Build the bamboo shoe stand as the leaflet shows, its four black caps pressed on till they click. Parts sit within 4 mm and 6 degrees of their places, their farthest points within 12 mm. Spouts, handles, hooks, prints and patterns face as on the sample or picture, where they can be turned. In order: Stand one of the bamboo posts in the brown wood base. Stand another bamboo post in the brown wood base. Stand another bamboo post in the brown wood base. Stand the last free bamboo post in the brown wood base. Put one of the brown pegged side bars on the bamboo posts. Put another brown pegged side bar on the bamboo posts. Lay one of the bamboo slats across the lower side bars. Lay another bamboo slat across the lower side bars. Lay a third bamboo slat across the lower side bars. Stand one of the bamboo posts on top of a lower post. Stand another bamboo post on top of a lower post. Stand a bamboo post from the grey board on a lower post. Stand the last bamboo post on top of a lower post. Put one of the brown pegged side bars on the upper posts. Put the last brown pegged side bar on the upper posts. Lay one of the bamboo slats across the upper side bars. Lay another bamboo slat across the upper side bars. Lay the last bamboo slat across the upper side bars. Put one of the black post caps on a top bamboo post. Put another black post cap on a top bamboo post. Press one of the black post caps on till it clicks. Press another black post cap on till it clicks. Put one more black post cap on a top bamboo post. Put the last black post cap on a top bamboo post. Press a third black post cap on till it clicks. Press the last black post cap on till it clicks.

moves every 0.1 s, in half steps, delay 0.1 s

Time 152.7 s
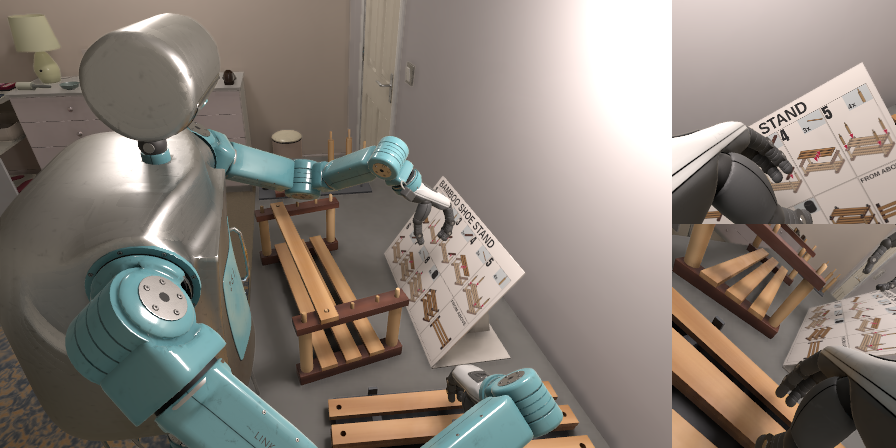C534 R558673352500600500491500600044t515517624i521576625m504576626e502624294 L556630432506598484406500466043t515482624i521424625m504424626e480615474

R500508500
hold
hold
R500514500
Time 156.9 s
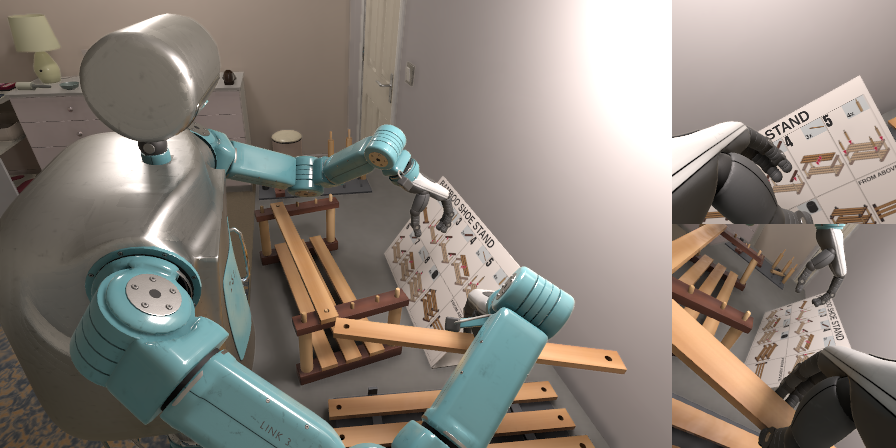C534 R559633361500600500520501598031t515524624i522570625m504570626e509612293 L553623430506598484406500466046t515484624i521422625m504423626e482613474

R502490528501540498500 L487496493
R502492528501538498500 L486498492
R500494530500538500500 L486498492
R502494531500538500500 L487498493
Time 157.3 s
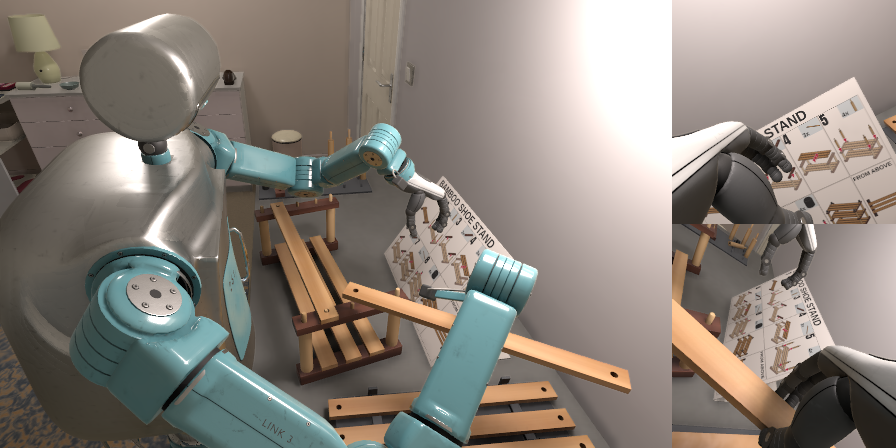C534 R559631367500600500547500588031t515524624i522570625m504571626e509613294 L550622429506598484406500466046t515484624i521422625m504423626e482613474

R502496531501538498500 L489500495
R501498533500538500500 L489502495
R503498534500540500500 L489500495
R503498534500540500500 L491500496
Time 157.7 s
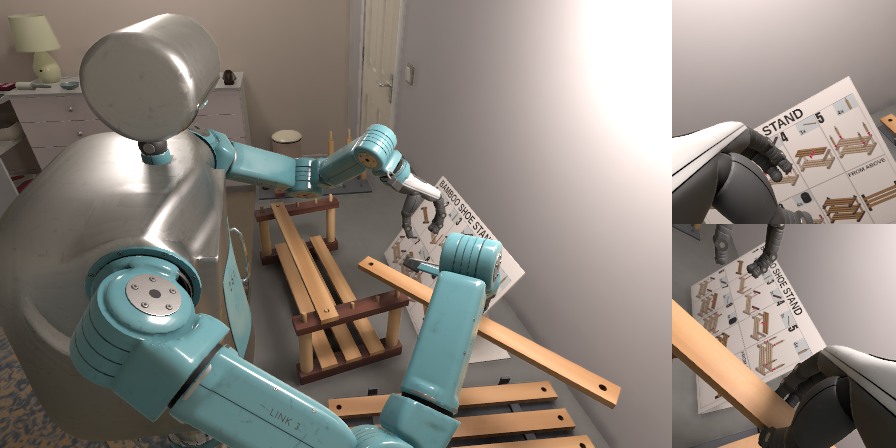C534 R560631374500600500570500571031t515524624i522570625m504571626e511615300 L548622428506598484406500466046t515484624i521422625m504423626e481614474

R503498534500538500500 L494500495
R501498536501538498500 L494500495
R501498533501536498500 L492500497
R502500528500532500500 L494500498
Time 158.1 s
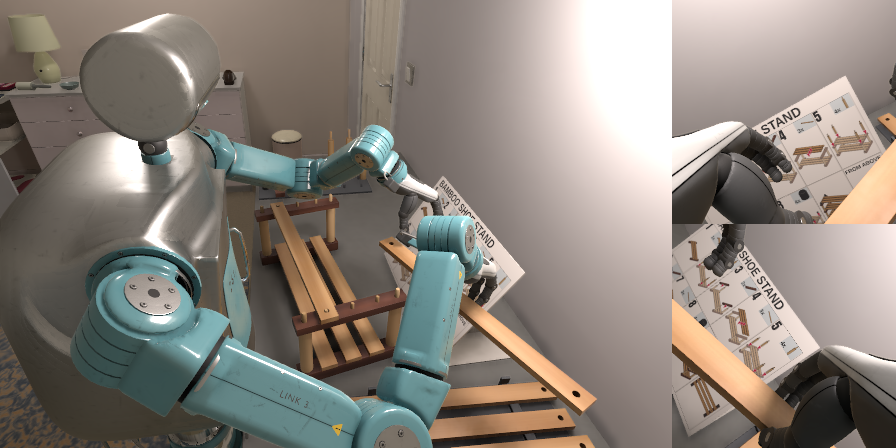C534 R560630381500600500588499548031t515524624i522570625m504570626e512615309 L546622427506598484406500466046t515484624i521422625m504423626e481615474

R501498523500524500500 L497500498
R499498514500516500500 L497500498
hold
R500500500
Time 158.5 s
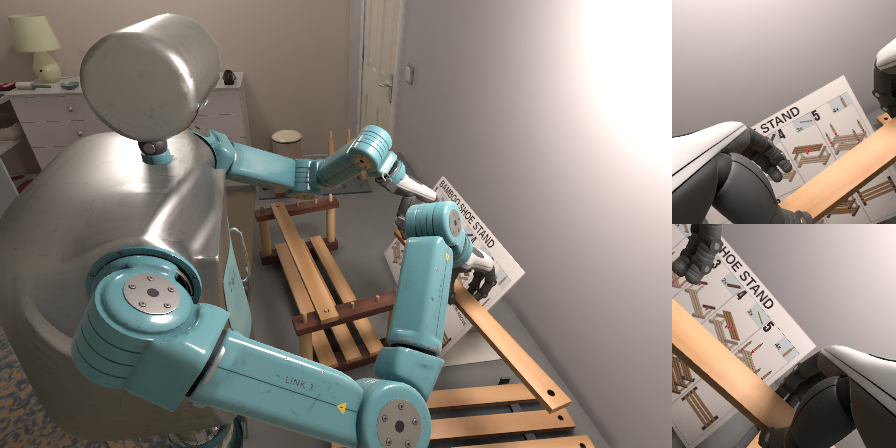C534 R560630385500600500594500533031t515524624i522570625m504570626e513615316 L546622426506598484406500466046t515484624i521422625m504423626e481615474

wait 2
Rt503527492m501489496
hold
B496504500
B491512500
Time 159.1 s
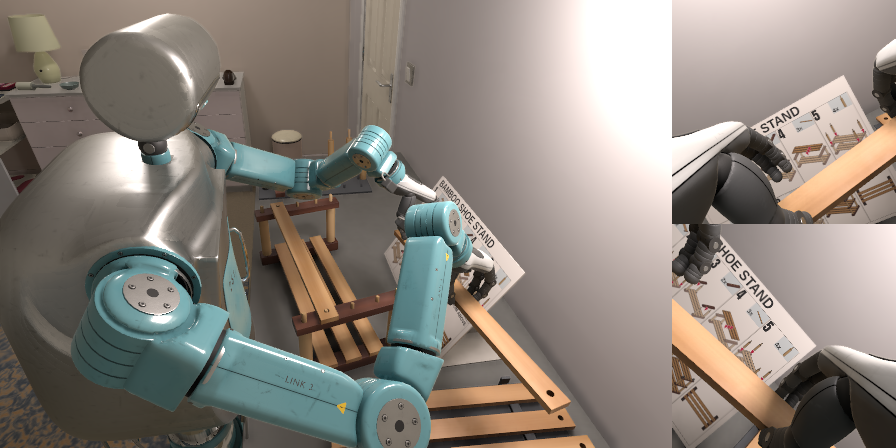C534 R560630385500600500594500534031t515524624i522570625m505570626e513616316 L546622426506598484406500466046t515484624i521422625m504423626e481615474

B484520500
R496496505 B478528499
B473535499
B468540499
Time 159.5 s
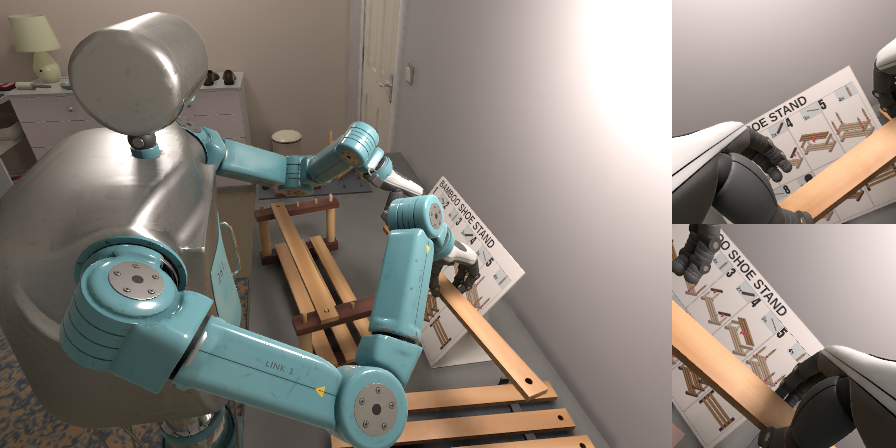C534 R553631392500600500594500534031t515524624i522570625m505570625e505616323 L538622433506599484406500466046t515484624i521422625m504423626e473615480

B464544500
B462548500
B460551499
B459552499
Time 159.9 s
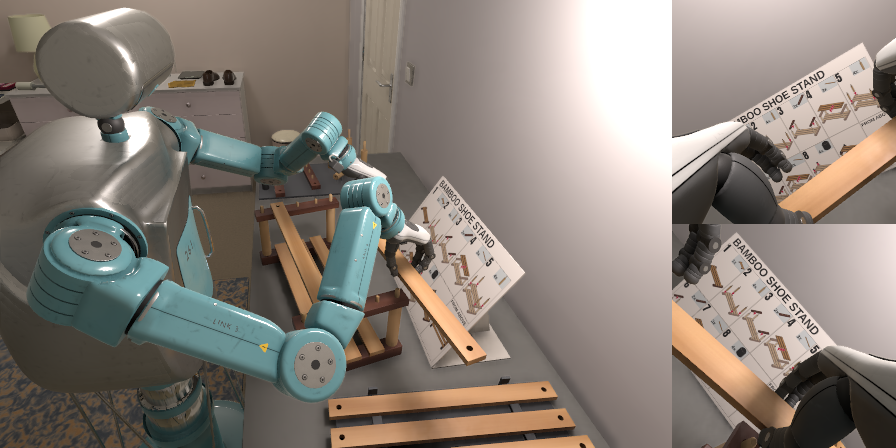C534 R534630408500600500594500533031t515524624i522570625m505570625e486615339 L519622449506599484406500466046t515484624i521422625m504423626e455615496

B460551499
B461549499
B463546499
B467542500
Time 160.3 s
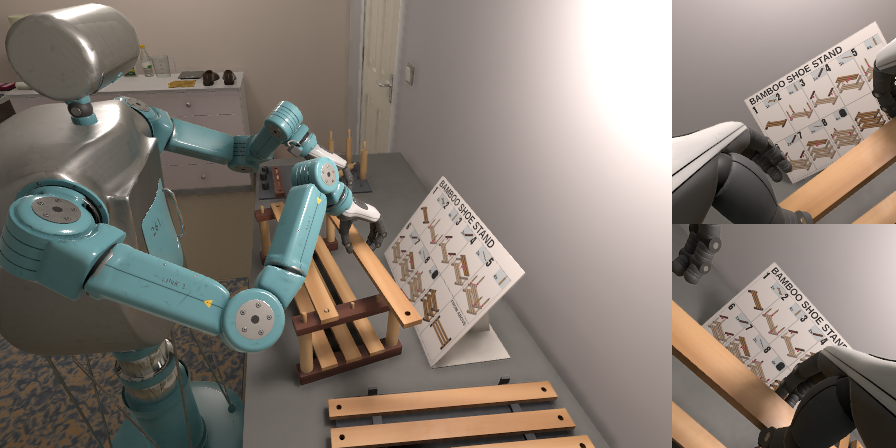C534 R512630427500600500594500533031t515524624i522570625m505570625e464615357 L497622468506598484406500467046t515484624i521422625m504423626e433615515

B471537500
B476531500
B481524499
B487516499
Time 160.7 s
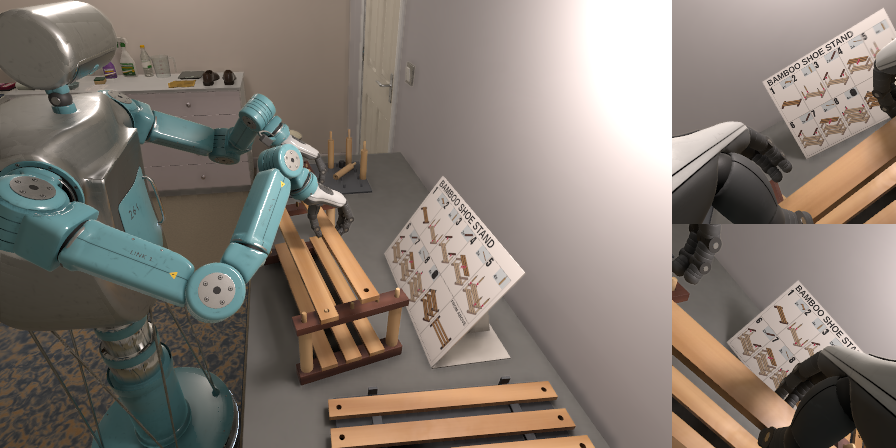C534 R495630441500600500594500533031t515524624i522570625m505570625e448615372 L481622482506598484406500467046t515484624i521422625m504423626e417615529

B494508500
hold
hold
Rt504528491
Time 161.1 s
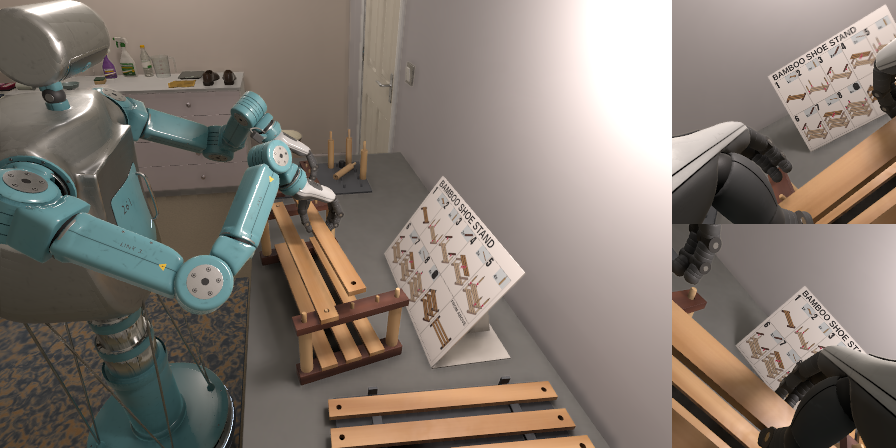C534 R491630444500600500594500533031t515524624i522570625m505570625e444615375 L476622485506598484406500467046t515484624i521422625m504423626e412615533

hold
hold
hold
R500500500
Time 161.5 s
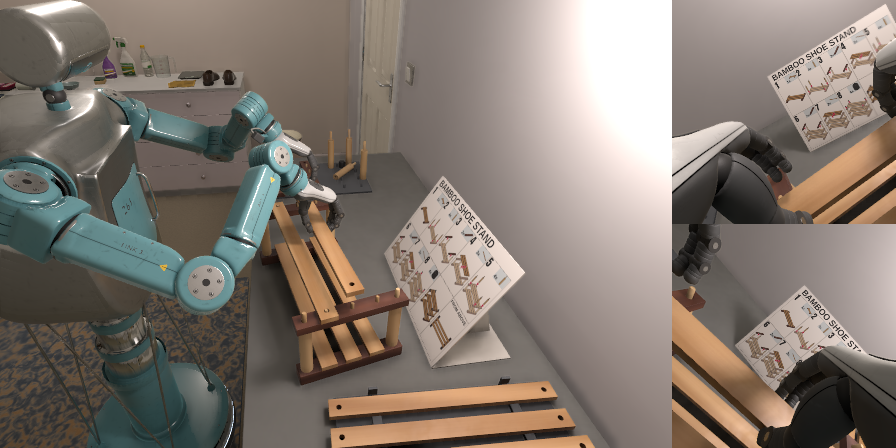C534 R491630444500600500594500533031t516524624i522570625m505570625e444615375 L477622485506598484406500467046t515484624i521422625m504423626e413615533

R500506500 L500506500
R500512500500498500500 L500516500
R500518500 L500530500
R499520502500498500500 L501542498
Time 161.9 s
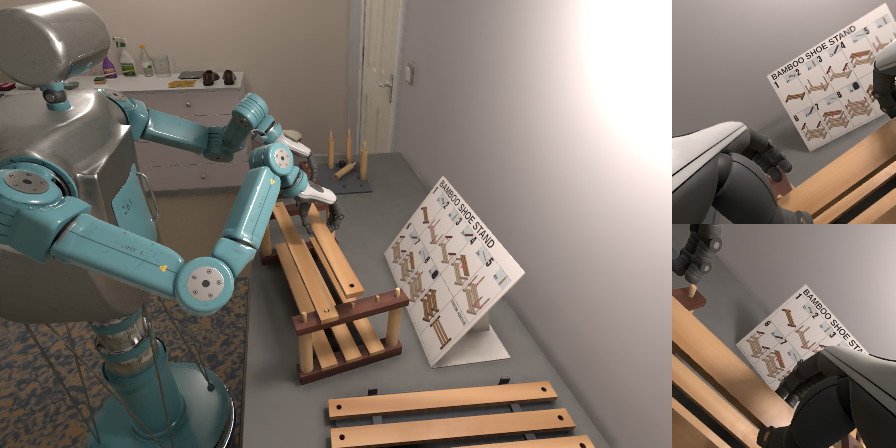C534 R491632444500600500594500533031t517524624i522570625m505570625e443616375 L477623485506598484406500467046t515484624i521422625m504423626e412616533

R499522502 L500548500
R500522500 L500550500
R500518500 L500548500
R500512500 L500540500
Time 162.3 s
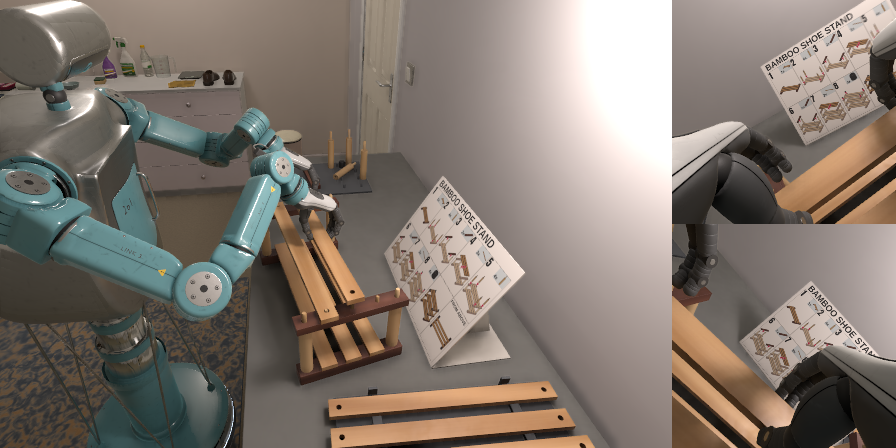C534 R491636444500600500594500534031t517524624i522570625m505570625e442618374 L477633485506598484406500467046t515484624i521422625m504423626e408620534

Rt501528491 L499524502
hold
hold
hold
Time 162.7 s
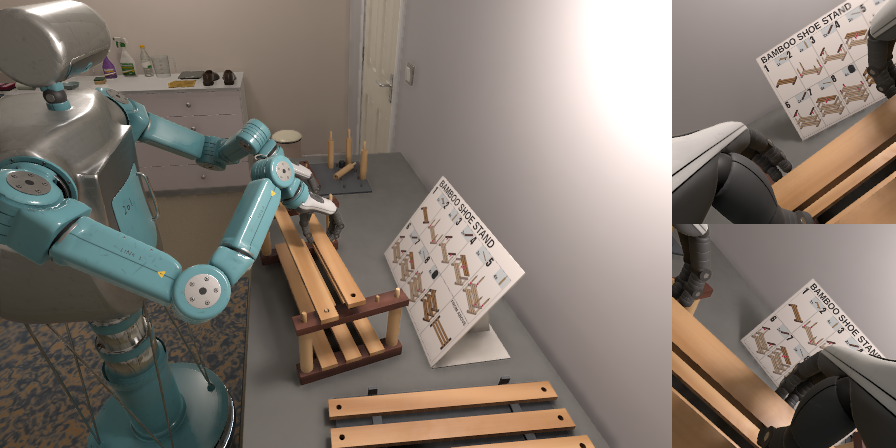C534 R491638444500600500594500534031t516524624i522570625m505570625e441619374 L477639485506598484406500467046t515484624i521422625m504423626e406623534

Lt500495500i500505500m500506500
L500500500
Lt500495500i500505500m500506500
Lt500495500i500505500m500506500
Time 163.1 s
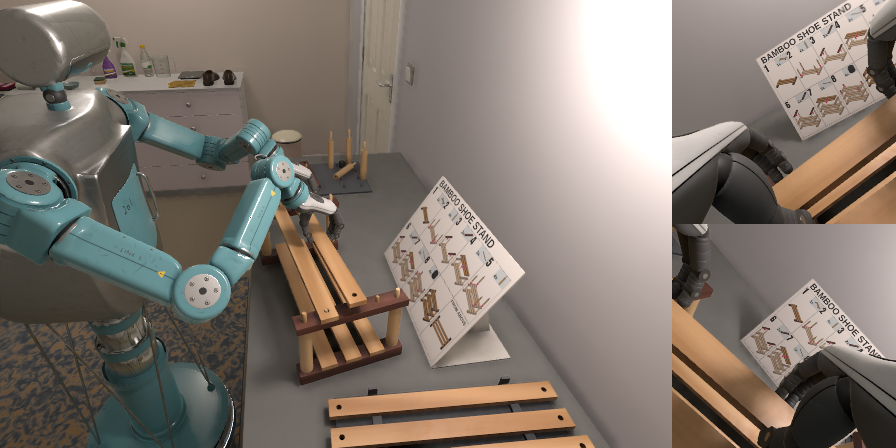C534 R491638444500600500594500534031t516524624i522570625m505570625e441619374 L477639485506598484406500467039t515481624i521426625m504427626e406623534

Li500505500m500506500
Lt500501500i500505500m500501500
Lt500498500i500501500m500502499
Lt501487497i500506498m500505498
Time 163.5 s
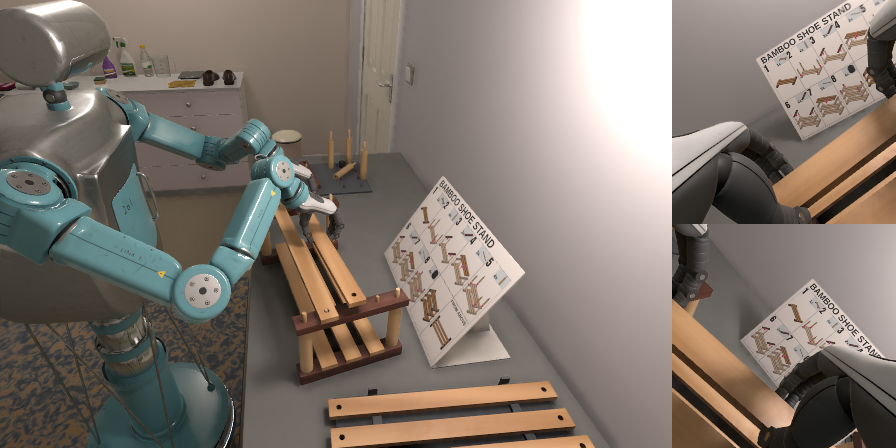C534 R491638444500600500594500534031t516524624i522570625m505570625e441619374 L477639485506598484406500467035t515481625i521431626m504431626e406623534

Lt502476494i499512496m501508497
Lt503470491i499517495m501510496
Lm501511496
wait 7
R499502502t503530490i498481494m500488496 L500502500t503470490i500519494m500512496
R499508502t503531490i498480494 L500506500502500501500t503469490
R499510502t503531489i499480494 L500510500i499519494
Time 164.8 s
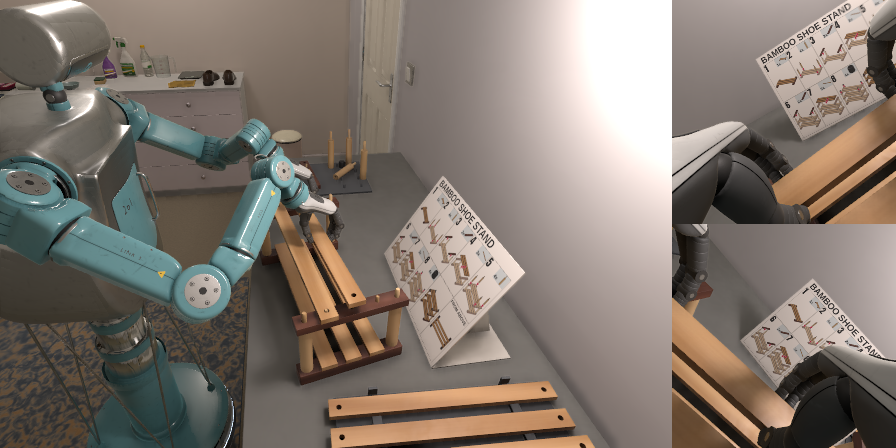C534 R491638444500600500594500534031t516524624i521570625m505570625e441619374 L477639485506598484406500467031t515478624i521432625m504431625e406623534

R500510500 L501510498
R500510500 L501510498
R500510500 L500510500
R500508500 L500510500
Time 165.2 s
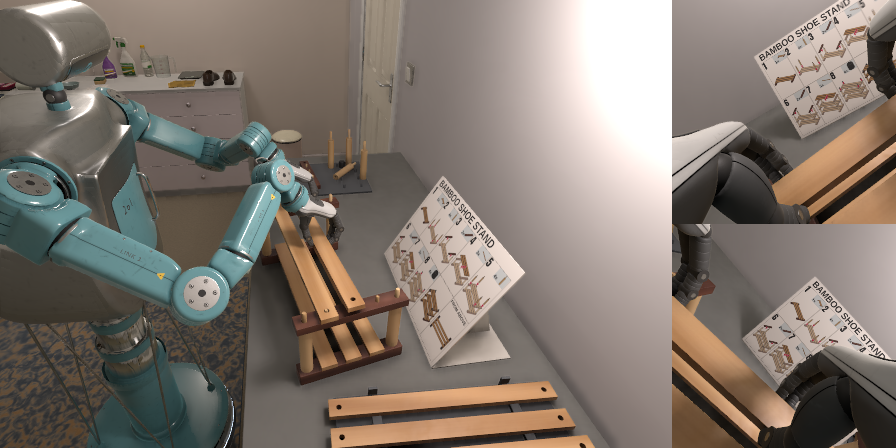C534 R491641444500600500594500534031t516524624i521570625m505570625e441620374 L477641485505599484406500467031t515478624i521432625m504431625e405624534

R500510500 L500508500
R500510500 L500510500
R498510499 L500510500
R498510499 L500510500
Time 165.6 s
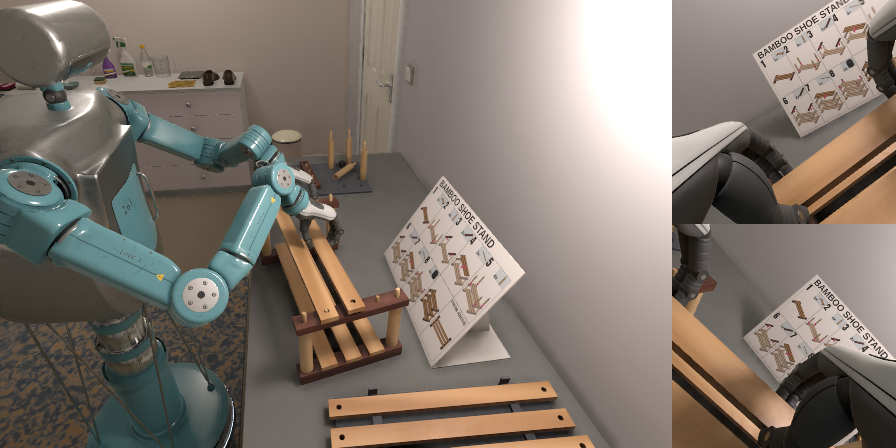C534 R491643444500600500594500534031t516524624i521570625m505570625e440621374 L477643485505599484406500467031t515478624i521432625m504431625e404625534

R500510500 L500508500
R500510500 L500506500
R498512499 L500506500
R498516499499500502500 L500508500
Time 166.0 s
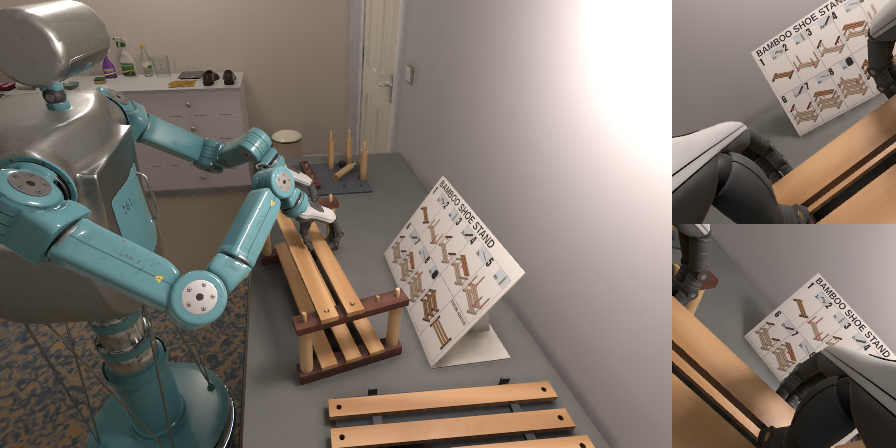C534 R491644444501600500594499534031t516524624i521570625m505570625e439622373 L477645485505599484406500467031t515477624i521432625m504431625e404625534

hold
L500508500
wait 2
R500512500t501520494i499487496m500492497 L501506498t502479495i500513497m500508498
R500506500t500505499i500497499m500498499 L503504500t500495499i500503499m500502499
R500504500t500499500i500501500m500501500 L503502500t500501500i500499500m500499500
